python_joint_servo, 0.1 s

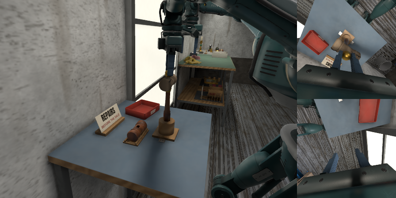R joints 141 54 -125 106 -61 92 133, 409 -277 305, -1 0 -100, 100 0 -1, 54. L joints 118 17 -103 95 116 -85 98, 424 23 258, 0 1 -100, -42 91 1, 26. Torso joints 374. Base. Camera 271 648 390, 32 -88 -35, -94 -35 2
right.servo_j([2.469, 0.941, -2.183, 1.851, -1.058, 1.604, 2.329])
right.gripper.move(0.054)
left.servo_j([2.062, 0.301, -1.802, 1.653, 2.027, -1.477, 1.705])
left.gripper.move(0.026)
torso.move(0.374)
base.move(0.000, 0.000, 0.000)

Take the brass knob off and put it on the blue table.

left.servo_j([2.114, 0.292, -1.861, 1.656, 2.076, -1.429, 2.223])
left.gripper.move(0.015)
